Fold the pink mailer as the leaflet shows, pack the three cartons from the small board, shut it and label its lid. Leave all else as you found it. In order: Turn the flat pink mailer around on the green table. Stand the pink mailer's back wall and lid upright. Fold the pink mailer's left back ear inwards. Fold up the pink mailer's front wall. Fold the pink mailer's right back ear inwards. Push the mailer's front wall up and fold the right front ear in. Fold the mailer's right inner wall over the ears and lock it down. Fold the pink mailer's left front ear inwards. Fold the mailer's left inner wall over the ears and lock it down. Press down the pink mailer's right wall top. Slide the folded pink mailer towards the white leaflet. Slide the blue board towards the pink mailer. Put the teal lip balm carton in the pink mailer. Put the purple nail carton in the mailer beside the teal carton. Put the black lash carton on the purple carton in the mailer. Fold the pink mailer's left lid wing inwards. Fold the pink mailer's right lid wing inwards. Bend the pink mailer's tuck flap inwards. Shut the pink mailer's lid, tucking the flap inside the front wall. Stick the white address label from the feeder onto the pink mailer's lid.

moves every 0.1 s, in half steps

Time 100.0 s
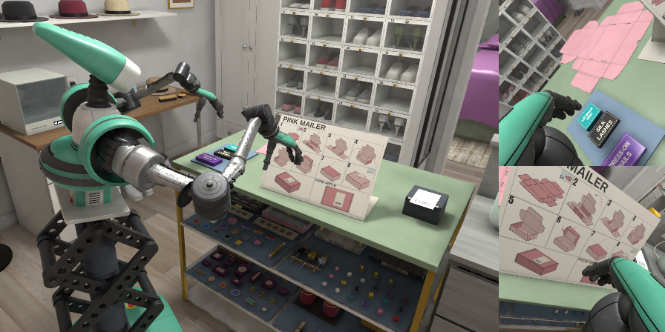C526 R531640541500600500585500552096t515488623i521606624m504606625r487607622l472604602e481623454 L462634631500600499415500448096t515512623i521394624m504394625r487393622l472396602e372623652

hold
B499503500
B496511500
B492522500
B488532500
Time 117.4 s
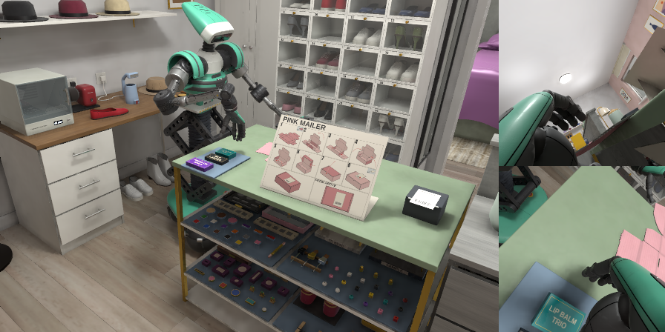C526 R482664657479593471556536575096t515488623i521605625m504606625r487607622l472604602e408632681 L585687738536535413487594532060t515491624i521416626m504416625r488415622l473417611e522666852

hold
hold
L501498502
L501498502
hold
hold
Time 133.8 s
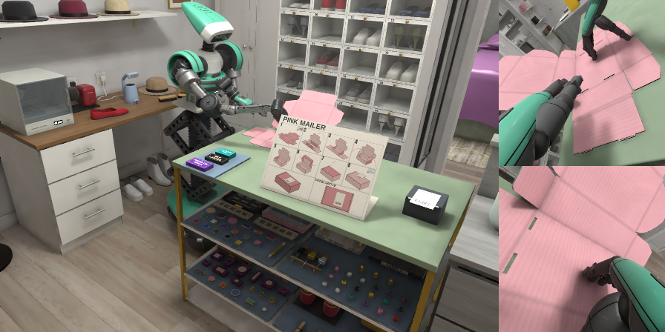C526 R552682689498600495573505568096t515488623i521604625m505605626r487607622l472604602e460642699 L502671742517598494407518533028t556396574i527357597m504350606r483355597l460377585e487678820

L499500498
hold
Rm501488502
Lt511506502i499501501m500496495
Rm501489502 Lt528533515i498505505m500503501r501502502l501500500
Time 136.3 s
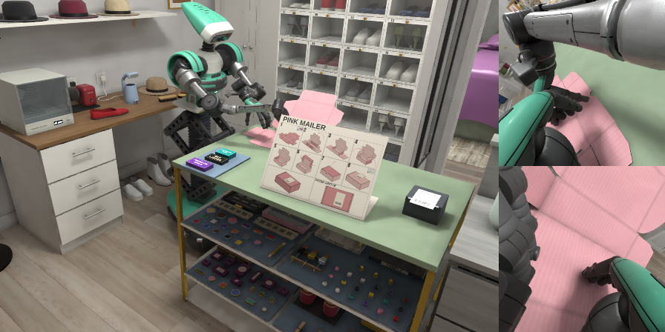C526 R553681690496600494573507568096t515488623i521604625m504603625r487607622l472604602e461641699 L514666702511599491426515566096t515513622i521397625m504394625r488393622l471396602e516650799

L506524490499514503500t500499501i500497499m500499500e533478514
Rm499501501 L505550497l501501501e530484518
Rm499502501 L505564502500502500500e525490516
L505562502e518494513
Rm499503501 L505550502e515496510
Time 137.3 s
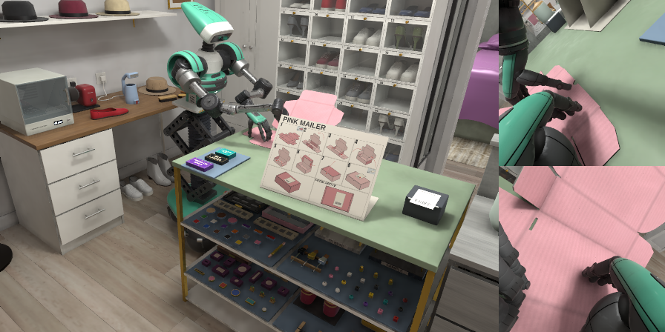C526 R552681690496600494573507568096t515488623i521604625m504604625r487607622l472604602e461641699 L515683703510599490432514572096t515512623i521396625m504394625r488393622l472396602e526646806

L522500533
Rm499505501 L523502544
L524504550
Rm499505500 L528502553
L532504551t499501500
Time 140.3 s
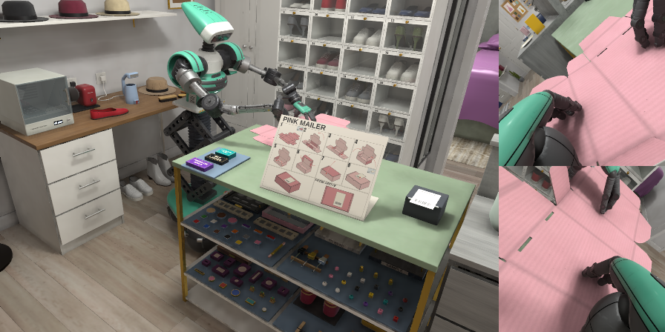C526 R553682690496600494573507568096t515488623i521604625m502616623r487607622l472604602e461641700 L580683746510599490432514572096t516514622i521396625m504393625r487393622l472396602e542639852

Rm503485504 L541502492t498497501
Rm503483504 L539500493t498496501
Rm503482504 L537500492
Rm503481503 L534500491t497495501
Rm502481503 L531500490
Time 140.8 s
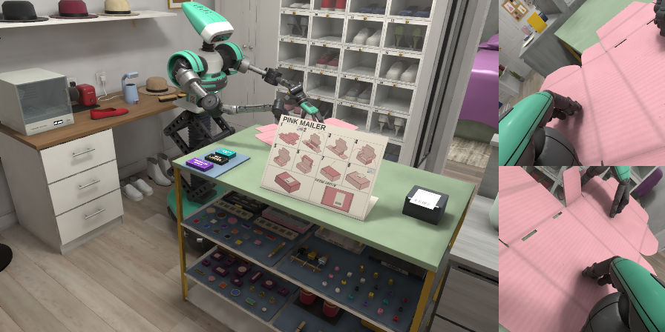C526 R553682690496600494573507568096t515488623i521604625m504612624r487607622l472604602e461641700 L589683745510599490432514572096t517513623i521396625m504393625r487393622l472396602e542638848

Rm502482503 L527500488
Rm502483503 L519502492500500500500t496496500
Rm502484503 Lm500501500
Rm501485502 Lt496496500
Lt496497500
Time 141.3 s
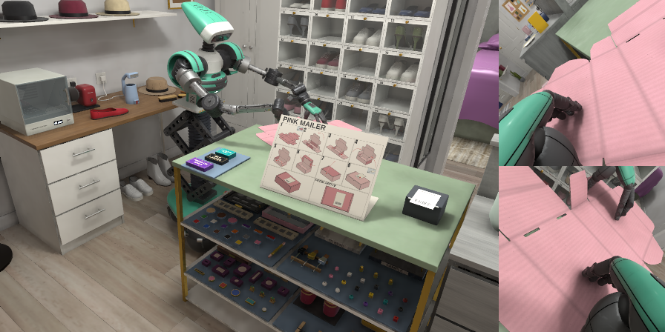C526 R553682690496600494573507568096t515488623i521604625m505605625r487607622l472604602e461641700 L593683743510599490432514572096t516510623i521396625m504393625r487393622l472396602e543638845

Lt496497501m500501501
Rm501488502
Rm501489503
Rm500490503 L502498499t498501500i500502501m500501500r500505500l500503502
R495518498 L498476501t499497501i500504502m500502500r500507500l500505503
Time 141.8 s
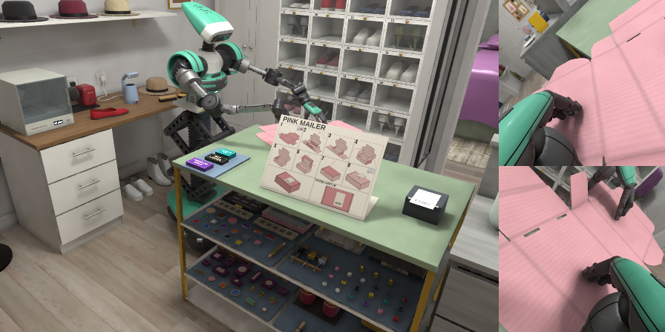C526 R553681690496600494573507568096t515488623i521604625m505604625r487607622l472604602e461641700 L593683743510599490432514572096t516509623i521396625m504394626r487393622l472396602e543638845

R497518499m500490502 L493450504t499498500e508476511
R499516498m500491502 L483428507t499497501i500505501m500506500r500504500l500503502
R499514498m500493502 L474422511t499497501i500503500m500505500r500506500l500504502
Rm500494502 L457418513t500504499i500492497m500497499r500493500l500495497
Rm500496501 L442418515t500505499r500493500
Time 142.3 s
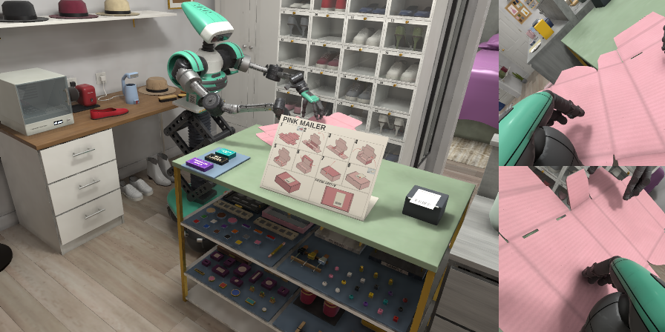C526 R554681690495600494572507569096t515488623i521604625m505601626r487607622l472604602e462640700 L587666746510599490432515572090t515507624i521405627m504399626r487402622l472402605e545632850

Rm499497501 L428432509m500495500r500492500
Rm499498501 L416452504
Rm499499501 L406466493e504488500
L401476484
Rm499500501 L401490471
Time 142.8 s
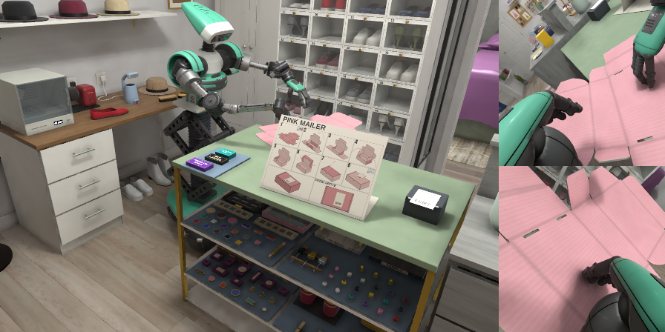C526 R553681690495600494572508569096t515488623i521604625m504602626r487607622l472604602e462640700 L566653746511599489432515572096t515512623i521398625m504394626r487394622l473398604e545628852

Rm499501501 L404502460
Rm499501501 L408516454
Rm499502501 L410526450
Rm499503500 L417534449
L422540451e486516439
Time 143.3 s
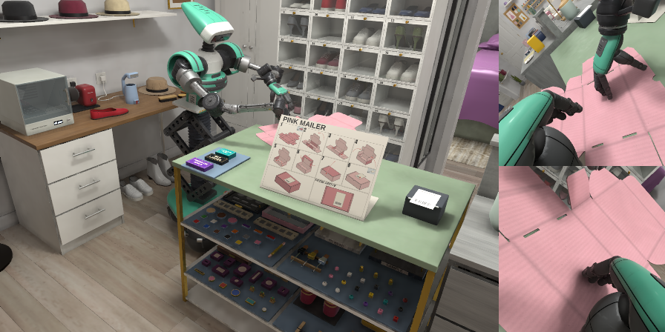C526 R553681690495600494572508569096t515488623i521604625m504603626r487607622l472604602e462640700 L542656734510599490432514572096t515512623i521398625m504394626r487394622l473398604e544632837

Rm499503500 L431554455e483520446
Rm498504500 L441564461e480526454
L462550475
R500514500
Rm498505501
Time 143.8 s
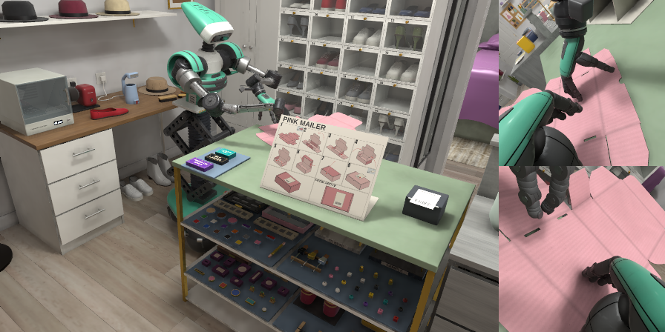C526 R553681690495600494572508569096t515488623i521604625m504604625r487607622l472604602e462640700 L529667726510599490432514572096t515512623i521398625m504394626r487394622l473398604e541637827

hold
hold
Rm498506500
Rm498507499 L501520502496500497500
R501512502 L499560507491500491500
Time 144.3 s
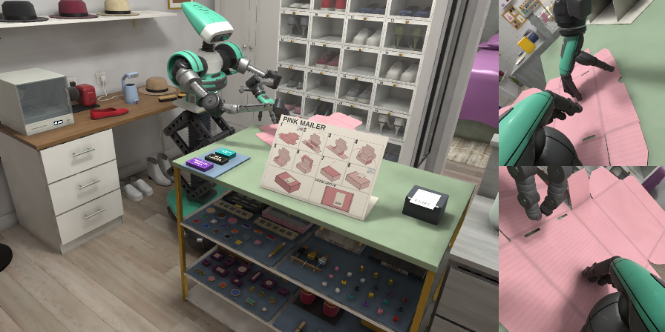C526 R553681690495600494572508569096t515488623i521604625m504604626r487607622l472604602e462640700 L529668727510599489432515572096t515512623i521398625m504394626r487394622l473398604e541638828

R501510502m498507499 L499582512489500488500
R503506501 L502572508
Rm499505500 L513544507
L521522509498500501500
R498506501 L534508521e510490536
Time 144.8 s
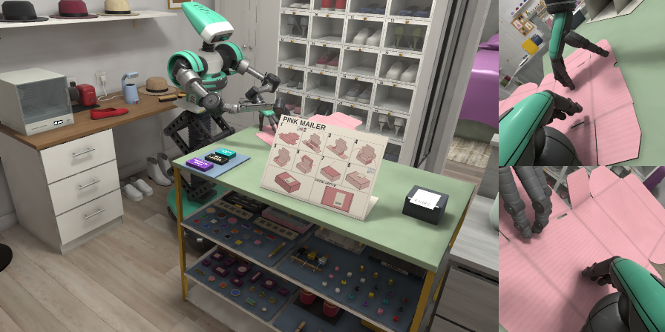C526 R553681690494600493572509568096t515488623i521604625m503609625r487607622l472604602e463640700 L531682729515597483433523571096t517513623i521398625m504394626r487394622l473398604e539644834

Rm499502500 L550504539e514482552
R501506502m500501500 L564504548e514482565
Rm501497501 L568504548e511484564
Rm501495501 L571504544t495498501e508484559
Rm501493501 L572506539t494497501e506482554
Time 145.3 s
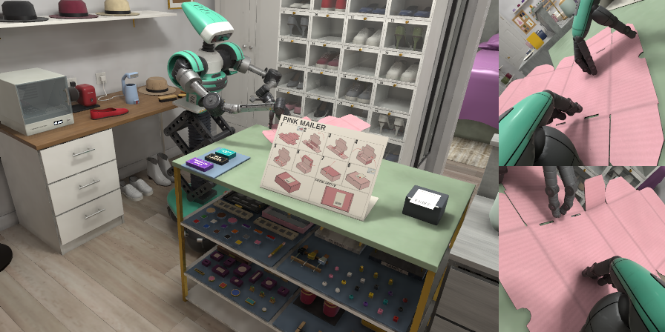C526 R553681690494600493572509568096t515488623i521604625m503612624r487607622l472604602e463640700 L546683741515598484433522571096t518515622i521398625m504394626r487394622l473398604e542640848

Rm501493501 L574508533t494496501
Rm501493501 L578510529t494495501
Rm501494501 L577506522t496496501
Rm501494501 L579500517
L578498511
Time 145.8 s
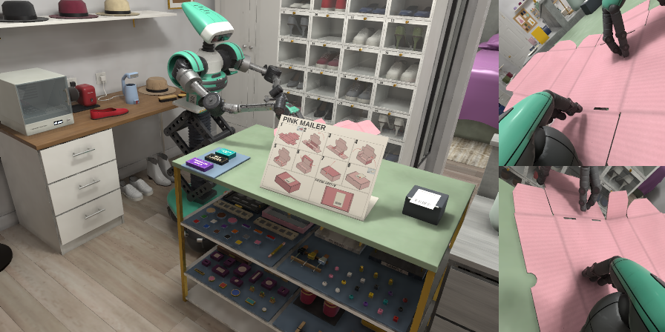C526 R554681690494600493572509568096t515488623i521604625m504606625r487607622l472604602e463640700 L566684747515598484433522571096t513511623i521398625m504394626r487394622l473398603e542636857

Rm501496501 L577498505t500499500
L577498500e506484494
Rm501498502 L577498496t501500500
L575498492
Rm500499501 L568500487t500501500
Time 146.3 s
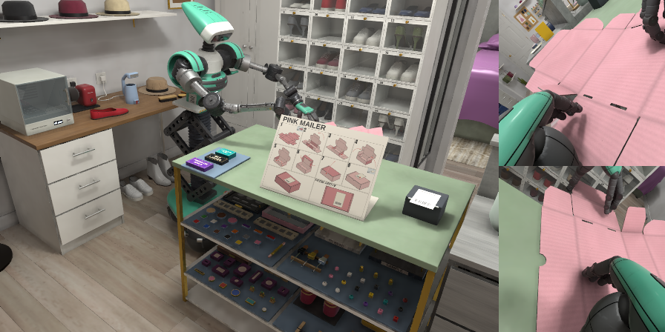C526 R554681690494600493572509568096t515488623i521604625m504606626r487607622l472604602e463640700 L584684747515598484433522571096t514512623i521398625m504394626r487394622l473398603e544633855

L560500484
L552500484t500499500
L538498487
L519498492
hold
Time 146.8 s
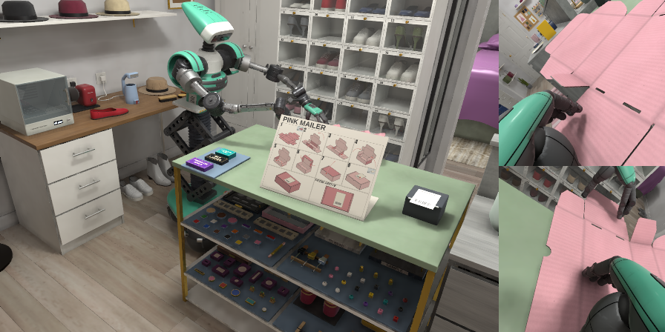C526 R554681690494600493572509568096t515488623i521604625m504606625r487607622l472604602e463640700 L595684743515597484433522571096t515513623i521398625m504394626r487394622l473397603e544632849

L500500500
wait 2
Lt499498500
Rm501498501 L498500501
Lt499497500
Lt499496501
Lt500496501
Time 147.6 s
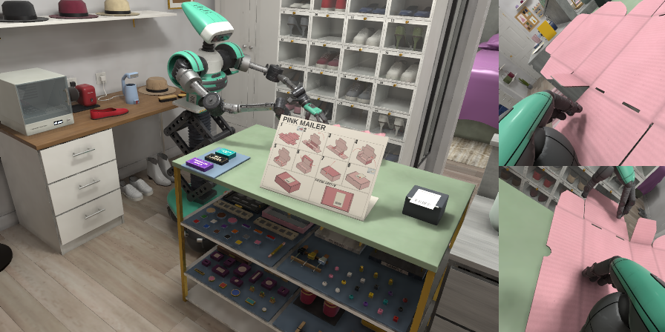C526 R554681690494600493573509568096t515488623i521604625m504606625r487607622l472604602e463640700 L595684744516597484433523571096t515511622i521398625m504394626r487394622l472397603e544632849

Lt500497501
R497502499 L500494500
R497478499499504503500 L499460507e507478512
R498450496500510500500e493484486 L499422516e509462522
R501446488501520497500m500500499e486486482 L507422512504494507500t500502500e509462504
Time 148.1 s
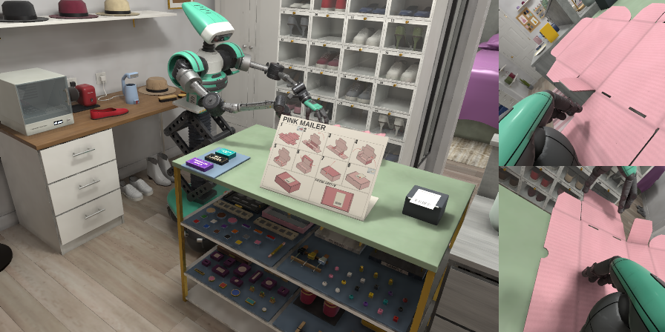C526 R553677690493600494575509566096t515488623i521604625m505605626r487607622l472604602e462639699 L595677745516597484433523571096t515508623i521398625m504394626r487394622l472397603e545629851

R501466477503528494500m500501499 L512448501509486513500t500504500
R504486461505534493500m499502499 L514476493514480518500
R508490446503536492500 L518486491515476519500
R510492438503536492500 L521492493515474519500
R509492436503536492500 L522494495516474521500
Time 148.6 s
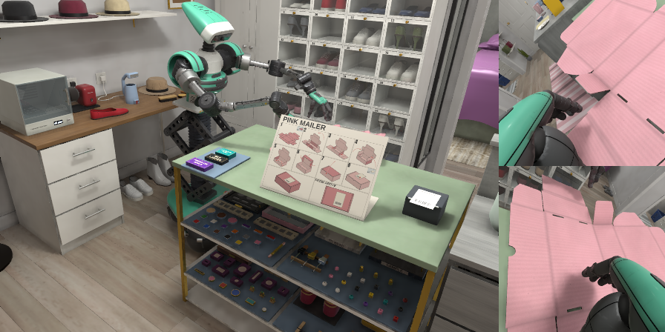C526 R555671681498600497589503545096t515488623i521604625m504606625r487607622l472604602e458638695 L599669745504600494421507561096t515512623i521398625m504394626r487394622l472397603e547623841

R508494435503536492500 L527496495516474521500
R508496437502534490500 L529498491515474519500
R506498447503530492500 L537508485511482512500
R504498461502524495500 L544520477
R505498470502522495500 L549528477
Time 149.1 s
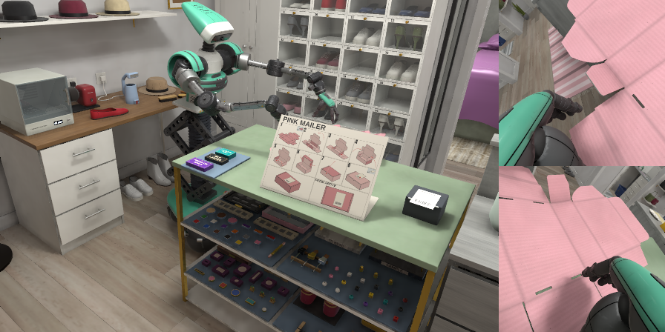C526 R557670665505600501599495515096t515488623i521604625m504606625r487607622l472604602e457637694 L608670742488599505411487544096t515512623i521398625m504394626r487394622l472397603e543619820

R503498471500526496500 L536522483499500498500
R504502469499530498500 L519510492
R504504469500534500500 L505502497
R503506471500536500500
R503510471498538501500
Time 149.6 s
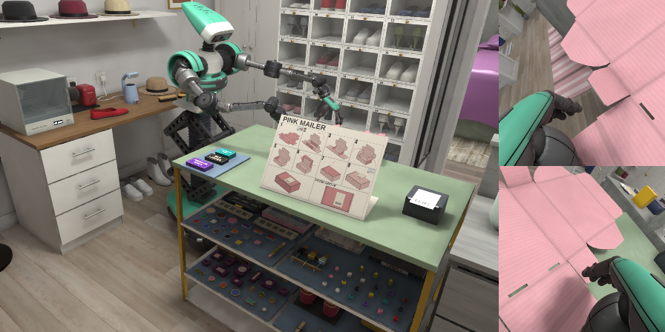C526 R559671657506600500599494487096t515488623i521604625m504606625r487607622l472604602e457637694 L613673740489599505411488544096t515512623i521398625m504394626r487394622l472397603e539618811

R501514472499536503500
R501516477499536503500
R500516479499536503500
R501512486498528501500
R501506493
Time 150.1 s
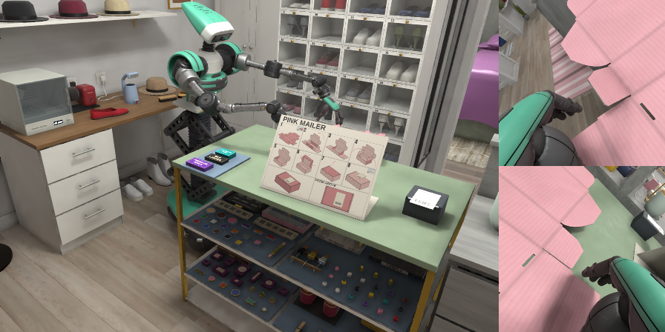C526 R559675651504600498590495457096t515488623i521604625m504606625r487607622l472604602e458637695 L613674740489599505411488544096t515512623i521398625m504394626r487394622l472397603e539619811

hold
hold
hold
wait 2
L499498503
hold
